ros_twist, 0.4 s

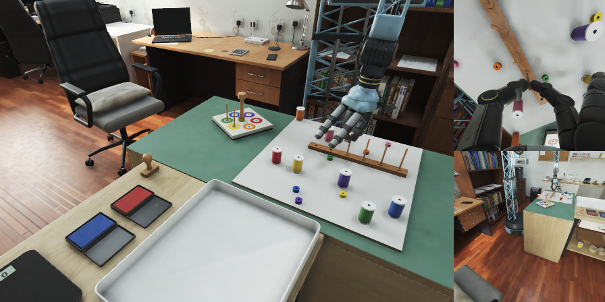R 631 8 878, 6 -6 -100, 67 -73 9, 1, tips 0 -13 175, 30 120 161, 0 11 178, -30 122 159. Base. Camera 1555 -166 1390, -80 -23 -56, -26 96 -2

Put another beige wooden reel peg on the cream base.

twist: {linear: {x: -0.002, y: -0.006, z: 0.041}, angular: {x: 0.00, y: 0.00, z: 0.00}}
gripper: {position: 0.000}
thumb: {thumb_x: 0.000, thumb_y: 0.007, thumb_z: -0.004}
index: {index_x: 0.000, index_y: -0.030, index_z: 0.019}
middle: {middle_x: 0.000, middle_y: -0.011, middle_z: -0.007}
ring: {ring_x: 0.000, ring_y: -0.021, ring_z: 0.015}
cmd_vel: {linear: {x: 0.000, y: 0.000}, angular: {z: 0.000}}
